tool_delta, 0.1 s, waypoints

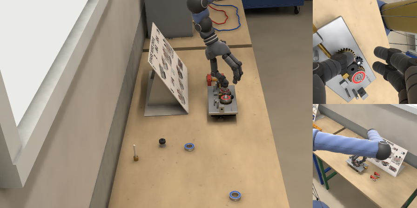R 234 1000 1784, 40 87 -29, 72 -49 -50, 34, tips 0 -31 178, 15 25 178, -15 26 178. Base. Camera 1124, -4 52 85, 100 8 0

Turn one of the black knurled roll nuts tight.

R491529516503500499492t500508498i500501500m500500500 B500500500
